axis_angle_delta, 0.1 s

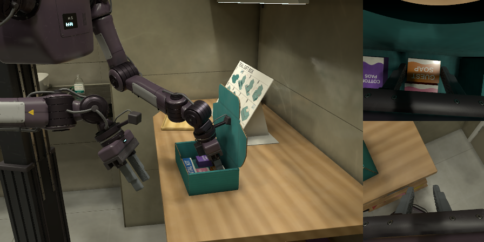R 372 -204 138, 51 -1 -86, 0 -100 1, 36. L 531 85 32, 30 13 -95, 39 -92 0, 66. Base. Camera 641 -886 556, -22 91 -34, 98 22 -3

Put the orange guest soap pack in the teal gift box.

right position: 0.0 0.0 0.0
left position: 0.0 0.2 -0.1; gripper: 7.6
base: 0.0 0.0 0.0
